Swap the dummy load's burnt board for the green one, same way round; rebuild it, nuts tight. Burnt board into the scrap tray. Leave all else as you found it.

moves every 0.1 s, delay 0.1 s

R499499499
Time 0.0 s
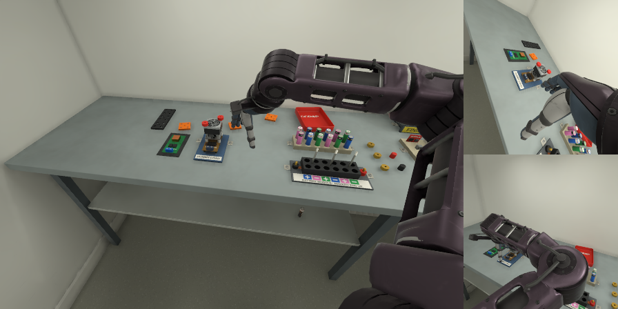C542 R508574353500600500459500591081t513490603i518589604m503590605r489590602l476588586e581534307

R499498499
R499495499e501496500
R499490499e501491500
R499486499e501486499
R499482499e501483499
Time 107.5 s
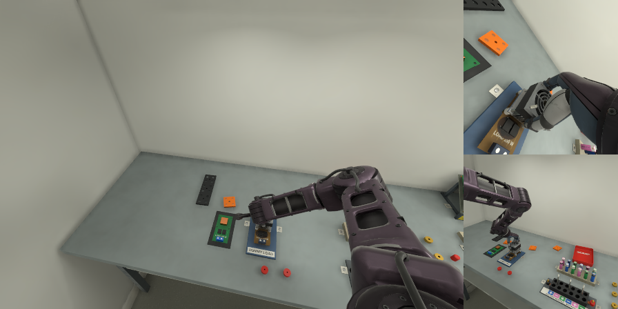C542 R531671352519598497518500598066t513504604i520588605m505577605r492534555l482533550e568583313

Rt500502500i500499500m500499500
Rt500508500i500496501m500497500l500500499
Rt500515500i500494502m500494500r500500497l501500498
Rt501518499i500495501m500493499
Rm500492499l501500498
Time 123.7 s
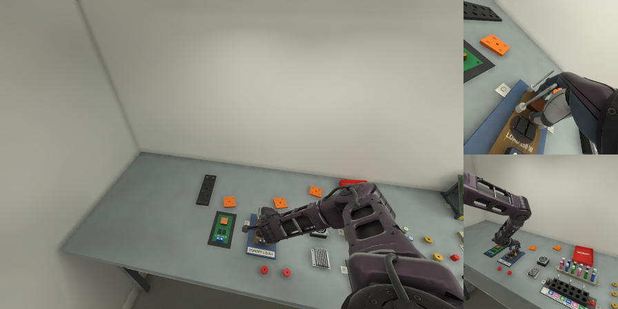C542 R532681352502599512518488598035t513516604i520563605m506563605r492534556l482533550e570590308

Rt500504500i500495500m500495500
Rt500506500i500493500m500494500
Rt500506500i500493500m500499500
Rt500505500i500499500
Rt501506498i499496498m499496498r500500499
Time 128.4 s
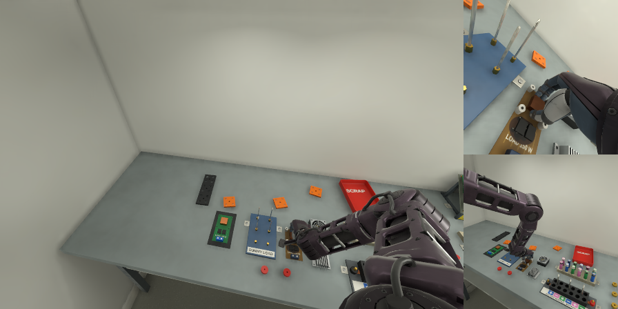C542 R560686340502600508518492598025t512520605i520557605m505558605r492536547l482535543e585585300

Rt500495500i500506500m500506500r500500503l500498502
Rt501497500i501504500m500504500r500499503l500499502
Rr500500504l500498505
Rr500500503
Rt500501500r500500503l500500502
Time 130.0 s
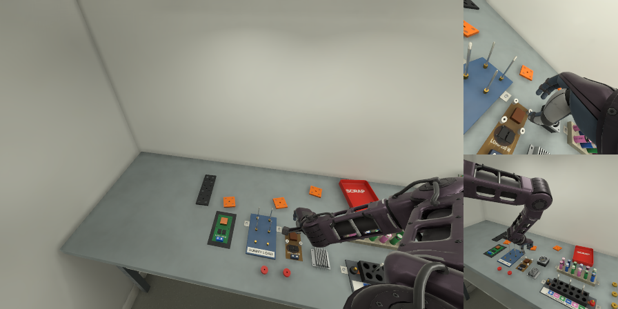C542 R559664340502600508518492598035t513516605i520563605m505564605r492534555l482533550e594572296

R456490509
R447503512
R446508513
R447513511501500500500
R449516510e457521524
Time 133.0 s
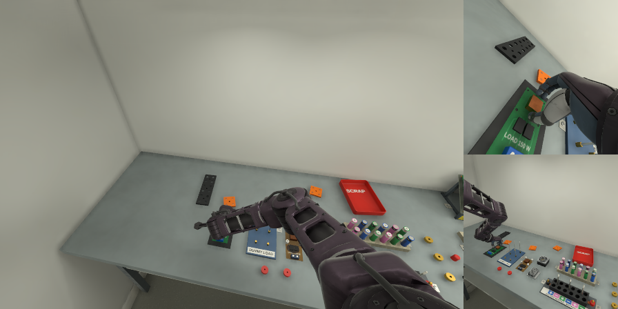C542 R493685355503599511518488598035t513516605i520563605m505564605r492533555l482533550e537599312

hold
hold
hold
Rt500504500i500495500m500495500
R500501499
Rt500505500m500495500
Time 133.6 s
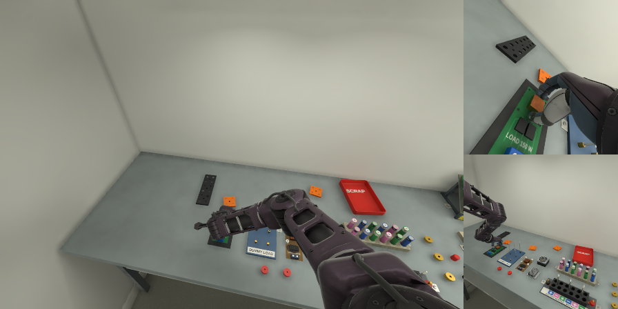C542 R492685356502599511518488598032t512517604i520561605m505562605r492533555l482533550e536600312

Rt500504500i500496500m500495500
Rt500504500i500501500m500499500
Rt500504500i500501500
Ri499498499m500498499
Rt501510498i499494499m500494498r500501498l500500499
Rt502516495i499491498m499490496r500500497l501500498
Rt502517494i499491498
Rt502517495i499491498m499490497r500500498l501500498
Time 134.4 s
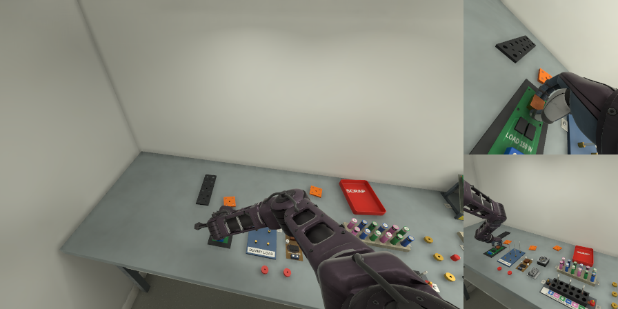C542 R493685356502599511518488598024t512522604i520558605m505558605r492534553l482533549e537600312

Rr500500498l500500498
Rr500500498
Rr500500498l500500498
hold
R500495499t501517495r500500498l500501498
R500484499
R499471499e513482510
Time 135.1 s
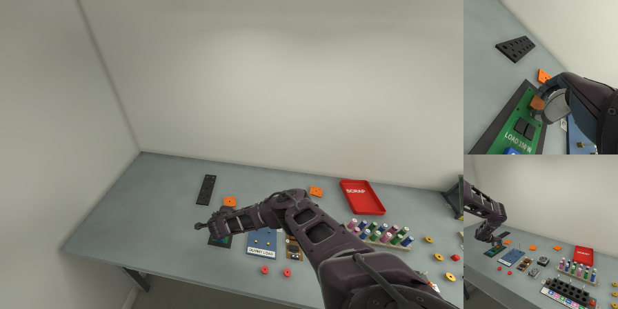C542 R493684355502599512518488598023t512521604i520557605m505557605r492534550l482534545e537600312

R499462499t501518495r500501498l500501498e515478512
R501457498e518475512
R504458498e519475511
R512462498
R523469497r499501500
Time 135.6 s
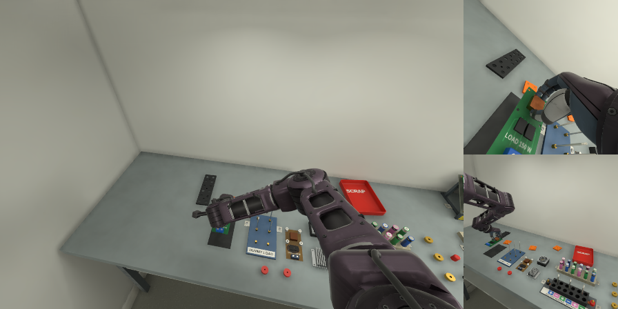C542 R494664355502599512518488598023t512521604i520557605m505557605r492534547l482535543e545589317

R532480495
R538490494
R541496494e536488491
R541499495r500501499e535488489
R541499495e535489487
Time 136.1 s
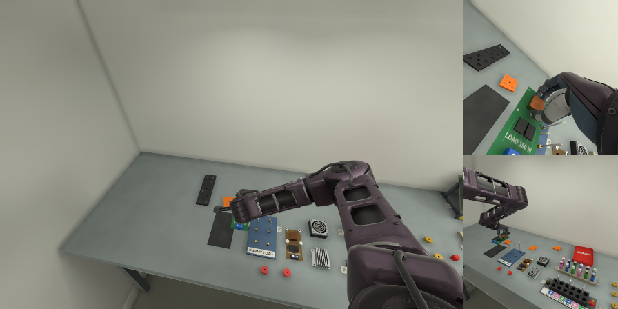C542 R513657353502599512518488598023t512521604i520557605m505557605r491535548l482535543e563581316

R541499494e534490485
R536500494e529491486
R527502496e520494489
R517503498
R507503498
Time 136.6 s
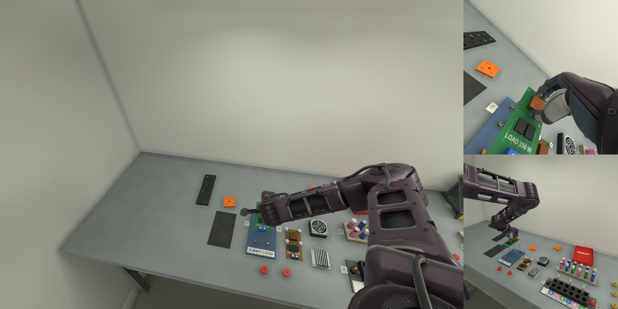C542 R531657352502599512518488598023t512521604i520557605m505557605r491536547l482535543e578577309

R501502499
hold
hold
R499500499
hold
hold
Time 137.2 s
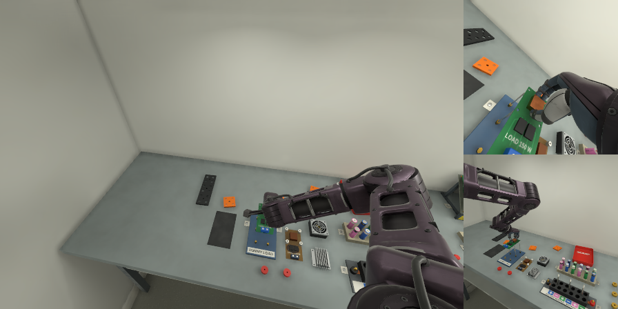C542 R532659351502599512518488598023t512521604i520557605m505557605r491536547l482535543e579577308

hold
hold
R499499500500499501500
R499499500499499501500
R500500500499500501500
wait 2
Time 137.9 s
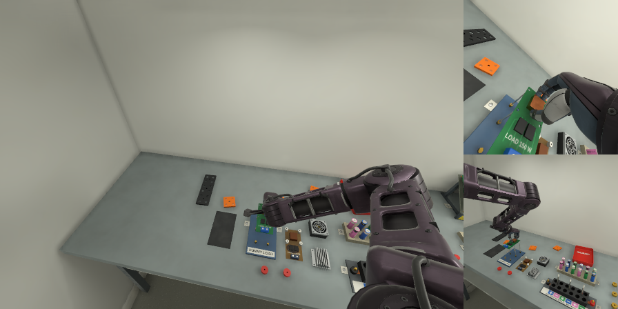C542 R532659352501599511518489598023t512521604i520557605m505557605r491536547l482535543e580577308

Rt500518494m500492497
hold
hold
R499500498
hold
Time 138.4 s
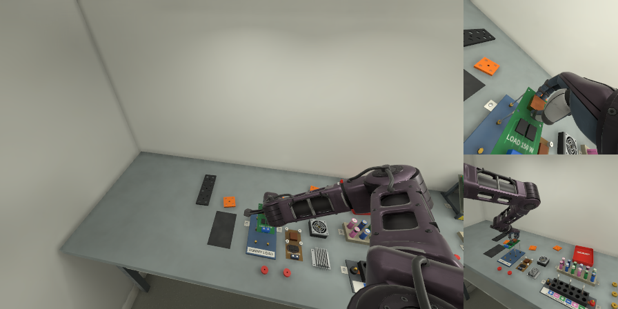C542 R532659352501599511518489598023t511521604i520557605m505557605r491536547l482535543e580577308

R499501499
R499502499
R499502499
hold
hold
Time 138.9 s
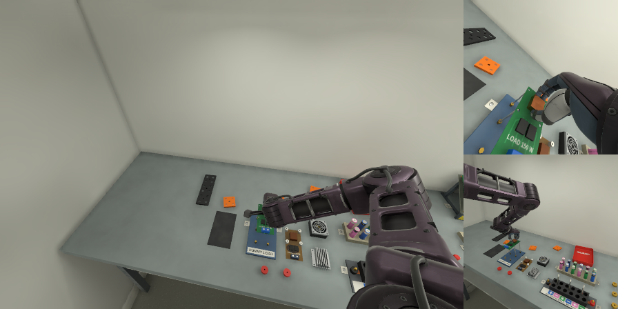C542 R532660352501599511518489598023t511521604i520557605m505557605r491536547l482535543e579577308

R499500498
Rt502517495m500491497
hold
hold
R499504499
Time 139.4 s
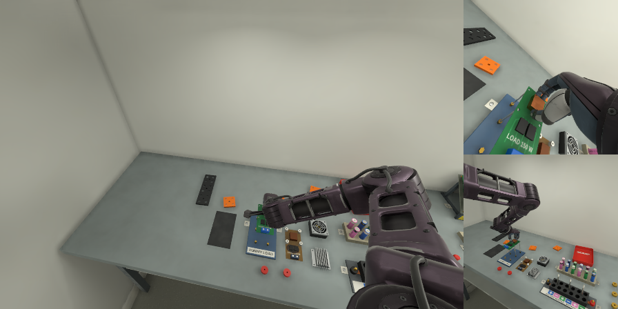C542 R532660351501599511518489598023t511521604i520557605m505557605r491536547l482535543e579577308

R499508499
R499510499
R499511499
R500515499
R500520499
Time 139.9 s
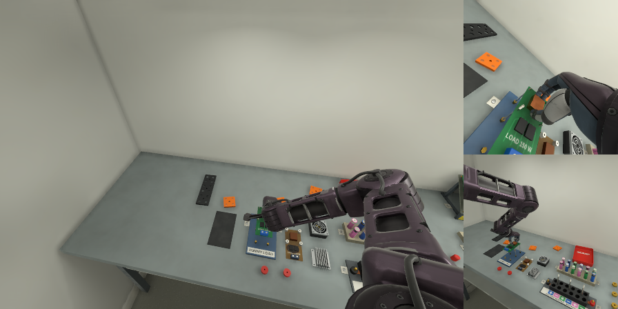C542 R532666351501599511518489598023t512521604i520557605m505557605r491536547l482535543e577580308

R499524499e489514501
R499525499e487513502
R500524499
R500520499
R499512499
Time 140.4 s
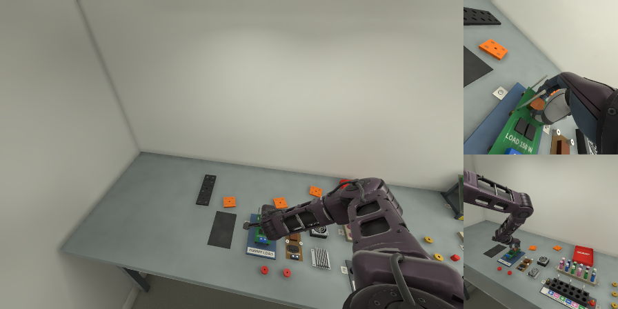C542 R532679351501599511518489598023t512521604i520557605m505557605r491536547l482535543e572587309

R499506499t501513497i500494499m500493498
Rt500504499i500498499m500498499
Rt500499500i500501500m500501500
Rt500497500i500503500m500503500
Rt500495500i500505500m500505500
Rt500496500
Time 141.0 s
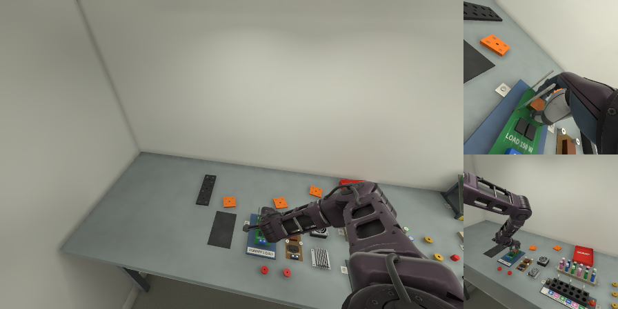C542 R532681352501599511518489598027t512520604i520559605m505559605r491536547l482535543e570590308

Ri500502500
Rt500497500
hold
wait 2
R500487499
R499473499
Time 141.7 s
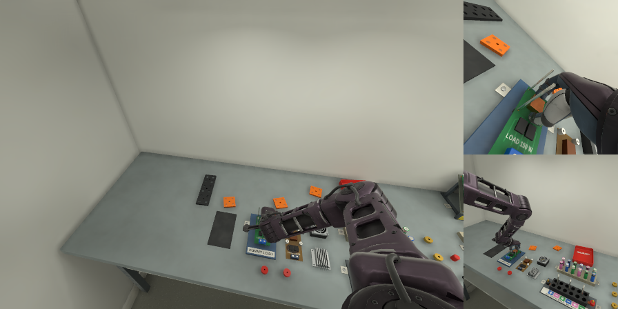C542 R532681352501599511518489598035t512515604i520562605m506563605r491536547l482535543e570590308

R499460499r500500501l500498502
R499455499t501501500i500501500r500498505l500499504e518474500
R499459499r500499504e515475500
R499468499r500498504l500501504
R500483499500499499500r500498503l501499504
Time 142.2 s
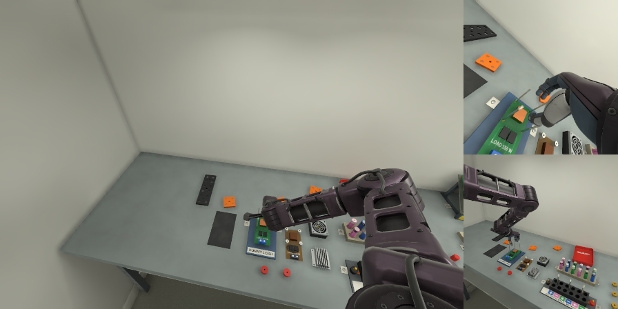C542 R532662352501599511518489598035t512515604i520563605m506563605r491534550l481534546e578578309

Rl501499503
Rr500500502l501499502
hold
R499499499r500501501
Rr500500501
Rt500499501i500501501r500500501
Rt500494502i499508502m499493497
Rt500485501i496517501m499481483
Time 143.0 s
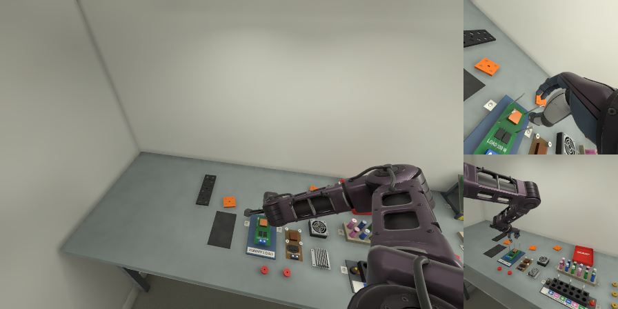C542 R532658351501599511517489598035t512515604i520563605m506563605r492533555l482533550e580576308

Rt500478499i495522498m499475467
R499500499t501480498i495518497m500481462
Rt500487498m500492475
Ri497504499m501499489
Rm501500496
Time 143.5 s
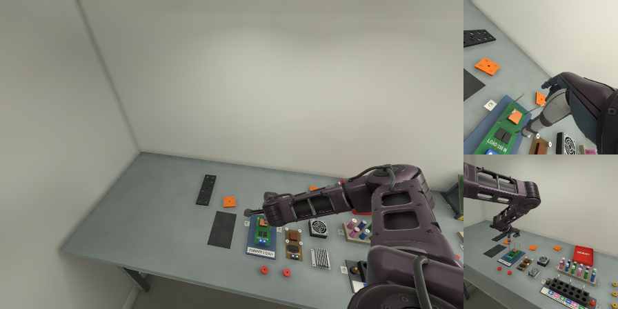C542 R532658351501599511517489598059t513491604i515588604m505537566r492533555l482533550e580576308

Rt500499500
R505499498500500501500t500511501i500489501
R514498496500500502500
R525500494500500503500t500512501i500487501
R535504491499500504500i500488500
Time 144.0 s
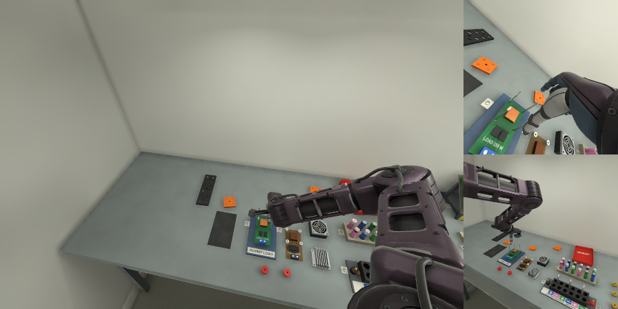C542 R537658351499599511517489598047t513498604i513579605m506537562r492533555l482533550e583575306

R538514491499500504500t500504499i500487500
R534527492499500504500t500503498i500488500
R527535494499500503500t500508499i500488500
R522538495500500502500t500510500i500493500e495514500
R515534496500500501500t500511500i500495500
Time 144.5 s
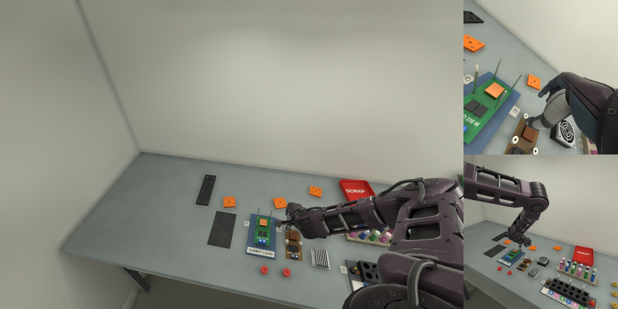C542 R554670347493599509518493598028t513508604i513561605m506537562r492533555l482533550e590576299

R509527497500500501500t500511500i500496500
R504518498t500504500i500499500
R501509499t500503499i500493498m500500499r500501500
R500503500t500503500i500499500m499500500
R499501500t500504500
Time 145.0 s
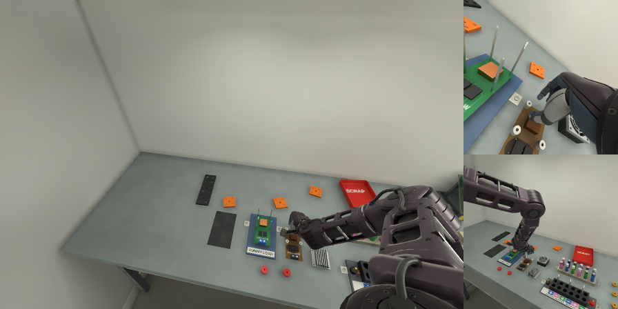C542 R558681346491599509518493598015t513518604i513555605m506537562r492534555l482533550e587582299

Rm500500501
R499500499t500504499i500496499m501500500
Rt501511498i501488497m500500498r500500498l500500498
Rt500501500i500501500m499500500r500500501l500500501
Rm500500501r500500501l500500501
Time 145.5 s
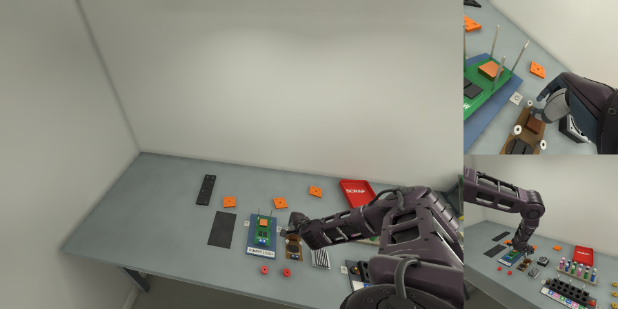C542 R558682346491599509518493598004t513527603i513549604m505537561r492534554l482533549e587583299

Rt499495501m500500501l500500501
hold
Ri499501500
R499499500
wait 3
R495508502
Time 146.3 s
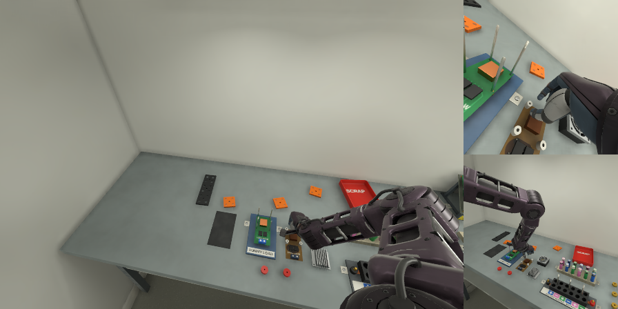C542 R558681346491599509518493598011t512523604i513556605m505537562r492534556l482533550e587582300

R492515504
R493512503
R498505500
R499501499
hold
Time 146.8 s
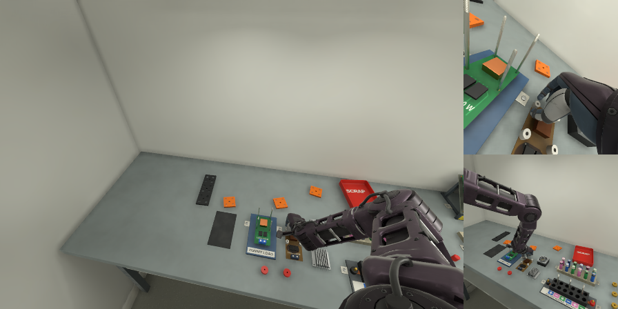C542 R556686347491599509518493598011t512523604i513556605m505537562r492534556l482533550e583586300

hold
Rt500505500i500496500
hold
Ri500496500
Rt500504500i500495500
Rt500504500i501496500
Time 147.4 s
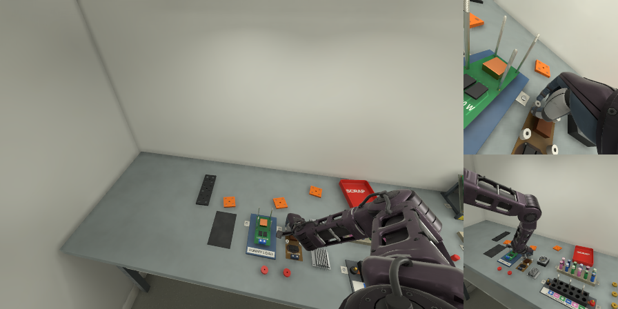C542 R555686347491599509518493598005t513527604i513553605m505536562r492534556l482533550e583587301

Ri501495500
Rt500502499i500497499
Rt501506498i501493498m500500498r500500498l500500498
Rm500500497l501500498
Rt501508498i501493498r500500497
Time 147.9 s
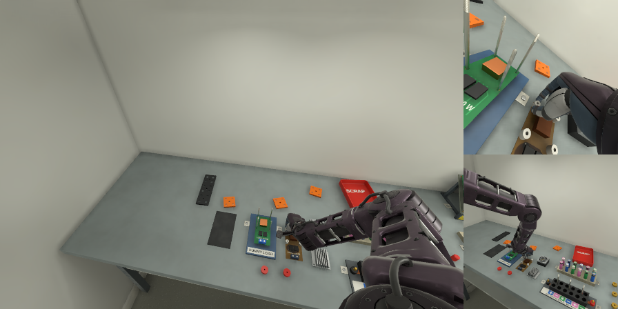C542 R556686347491599509518493598002t512528604i513549605m505537562r492534555l482533550e583587301

Rm500500497l501500498
Rm500500497r500500498
Rr500500498l500500498
R499498500
R499489499m500500498r500500498l500501498
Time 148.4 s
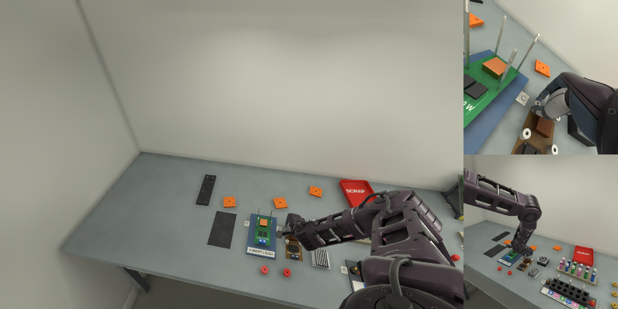C542 R555686347491599509518493598001t512529604i513549605m505537557r492534552l482533546e583587301

R499477500
R497464501
R494455502
R490451504500497500500r500501499l500501499e516468496
R486453507500493500500e513471496
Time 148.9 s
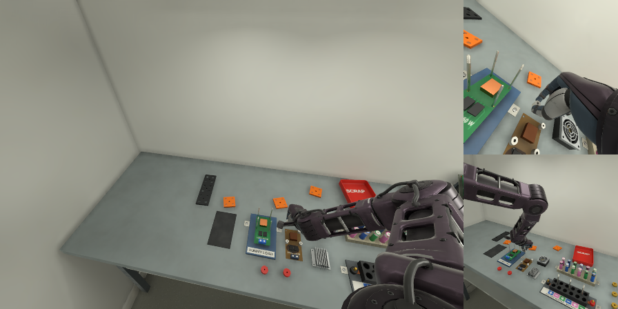C542 R554670348491599509518493598001t512529604i513549605m505537556r492534550l482534545e589577299

R477466513499482500500e506482499
R469482518499472500500
R471494518500473500500
R478501513500479500500
R488504506500488501500
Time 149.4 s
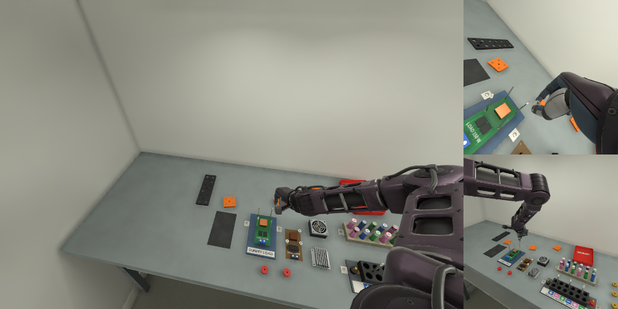C542 R542658356489599505481493598001t512529604i513549605m505537556r492535549l482535544e591569300

R496503501
R499502499
hold
hold
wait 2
R500500499
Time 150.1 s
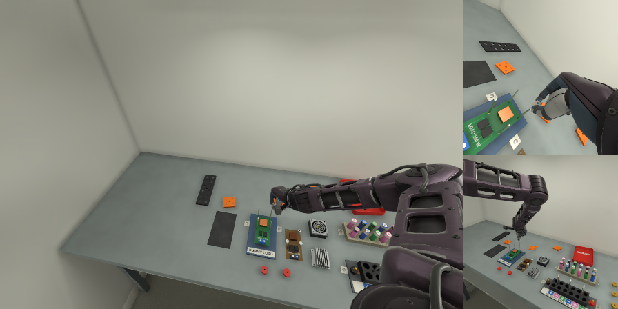C542 R540659357488599504474493596001t512529604i513549605m505537556r492535549l482535544e589570302

hold
R500500499
hold
hold
R499500500
hold
R499500499
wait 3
R499499499
hold
Rt502507498i501494498r500501500
hold
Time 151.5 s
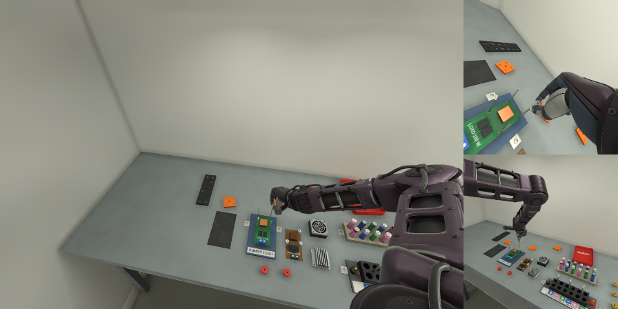C542 R540659357488599504474493596001t512529604i513549605m505537556r492535549l482535544e589571302

hold
hold
R500500499
R500501499
R500502499
R499502499
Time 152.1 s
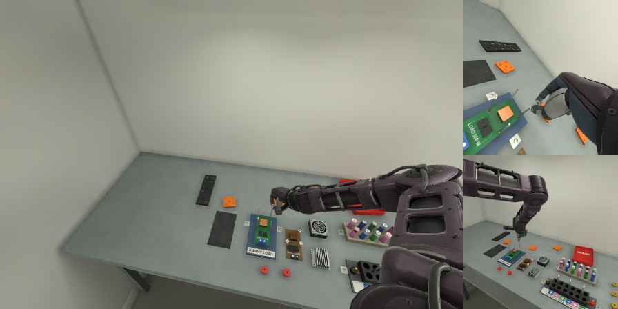C542 R540660357488599504474493596001t513529604i513549605m505537556r492536549l482535544e589571302

R499502499
hold
hold
R499500499
hold
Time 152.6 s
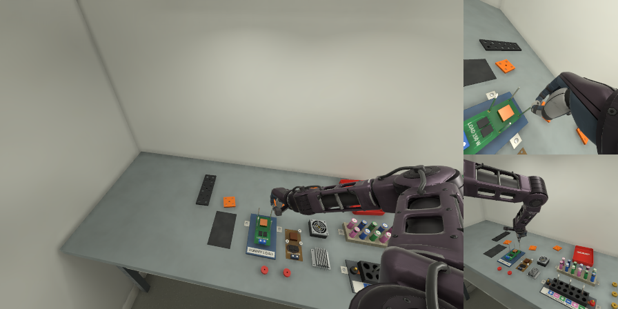C542 R540661357488599504474493596001t513529604i513549605m505537556r492536549l482535544e588571302

hold
hold
R499503499
R499508499
R499513500
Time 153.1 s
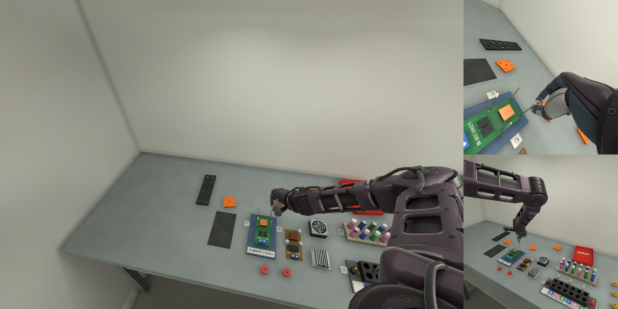C542 R540662357488599504474493596001t513529604i513549605m505537556r492536549l482535544e588572302

R500516500
R500520499
R499524499
R499523499
R500520499
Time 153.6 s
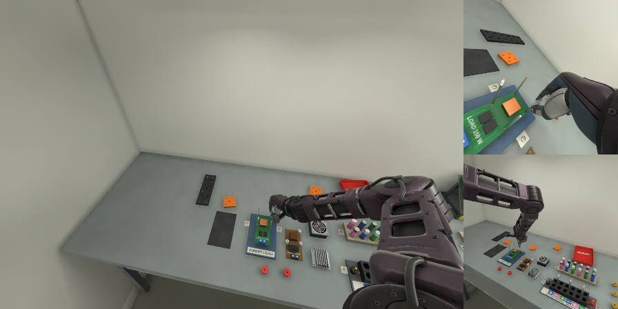C542 R540673357488599504474493596001t513529604i513549605m505537556r492536549l482535544e585579303

R500512500
R500506500t500505499i500495499
Rt500502500i500498500
R499500499t500499500i500501500
Rt500497500i500503500
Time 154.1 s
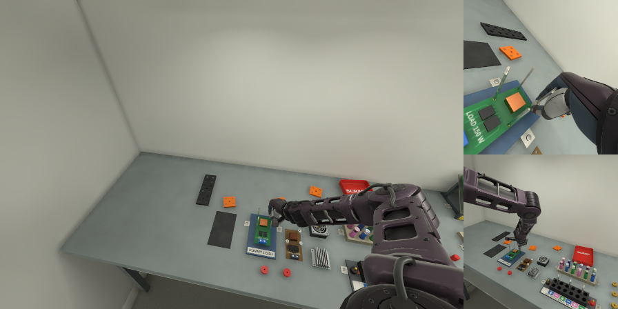C542 R540677357488599504474493596002t514529605i513550606m505537556r492536549l482535544e583584303

Rt500495499i500505499
Rt500496500
Rm500500502r500500502l500500501
Rt499499500m500501503r500498503
Rm500500504r500499502l501498503
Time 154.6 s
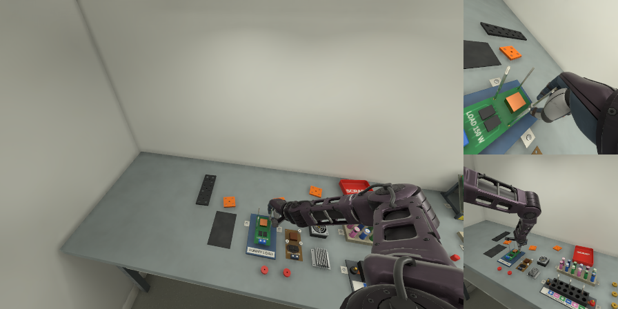C542 R540678357488599504474493596009t513524605i513555605m505537556r492535550l482535544e582584303

Rm500501503r500500502
Rm500500502r500500502l500499502
Rm500500502l500500501
Rl500500501
R499498499m500500502r500500502l500499502
R499489499l500500501e502488504
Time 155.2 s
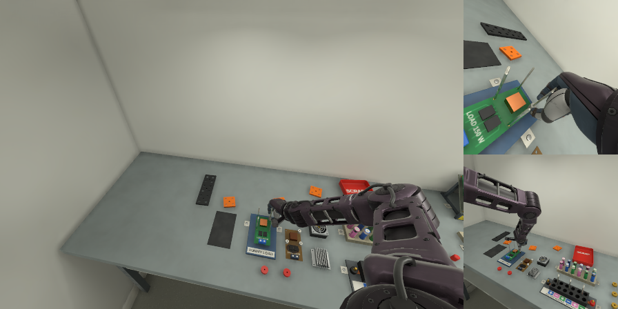C542 R540677357488599504474493596009t513524604i513555605m505537561r492534553l482533548e582584303

R499478500l500500502e507480503
R499465500m500500501
R501459497500498499500t500498500i500501500
R506467490500485499500
R512480482500471500500
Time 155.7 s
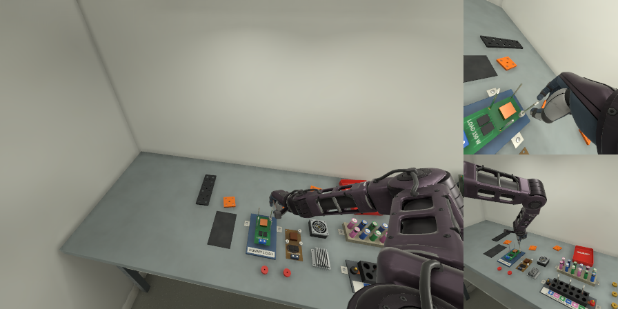C542 R541662356489599504471493595010t513523604i513556605m505537562r492534555l482533550e587573303

R516493477500463500500
R518503475500459500500
R518516475500458500500
R518527476499459499500
R515535478499464500500
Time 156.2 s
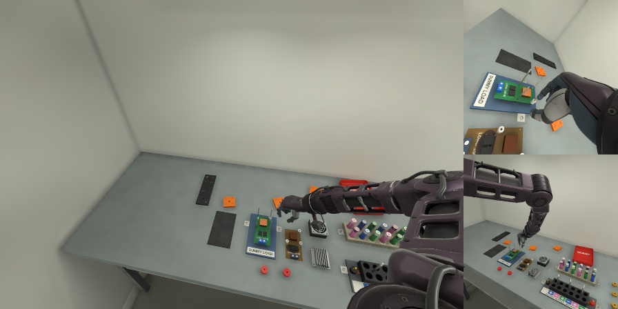C542 R550664344489599496416493554012t513522604i513556605m505537562r492534555l482533550e593569297

R511537482500471500500
R507533487500480500500
R503525493500489500500
R501514496
R500506498500499499500
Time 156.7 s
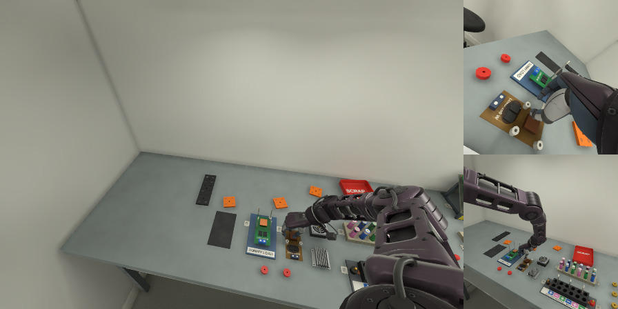C542 R555680337491599492402493517012t513522604i513556605m505537562r492534555l482533550e584584301

hold
R499501500
hold
hold
hold
R497507496
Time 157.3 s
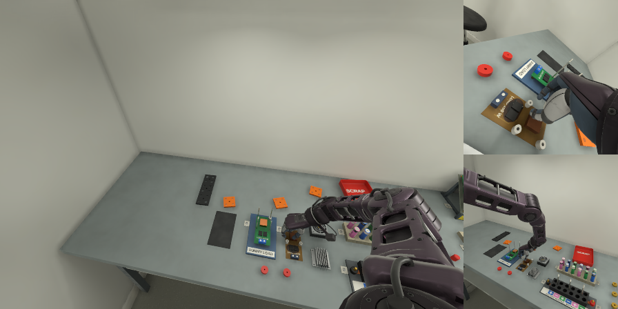C542 R555681337492599492402494517012t513522604i513556605m505537562r492534555l482533550e583586301

R494514494
R495512495
R498506498
R499501499
hold
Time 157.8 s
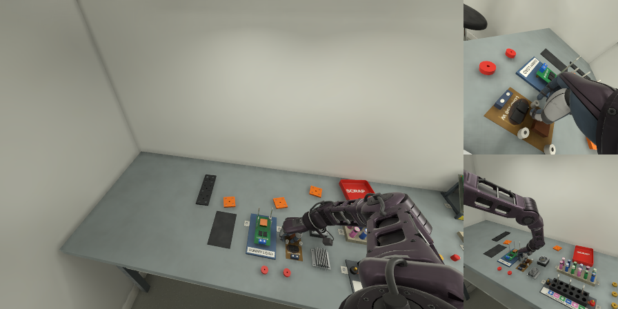C542 R553686335492599492402494517012t513522604i513556605m505537562r492534555l482533550e581589301

hold
Rt500505500i500497500
hold
Ri500497500
Rt500504500i500496500
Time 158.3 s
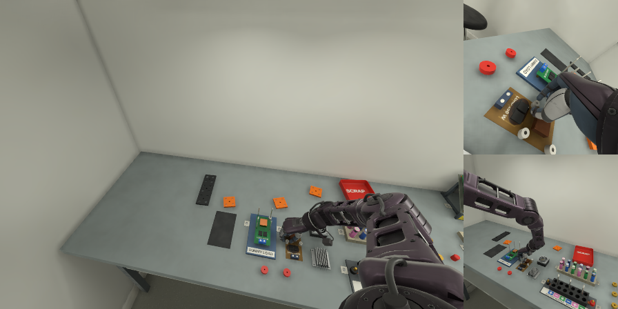C542 R553686335492599492402494517007t513526604i513554605m505537562r492534555l482533550e581589301

Rt500504500
Ri500496500
Rt500504500i500496500
Rt500501500i500499500
Rt500504499i500496499m500500498r500500499l500500499
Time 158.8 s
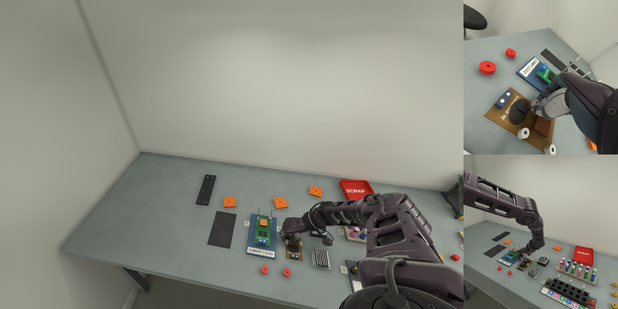C542 R553686335492599492402494517002t513529605i513550606m505537562r492534555l482533550e581589301

Rm500500497r500500498l500500498
Rt501506498i501494498
Rm500500497r499500498l501500498
Rr499500498
Rt500505499m500500498l500501498
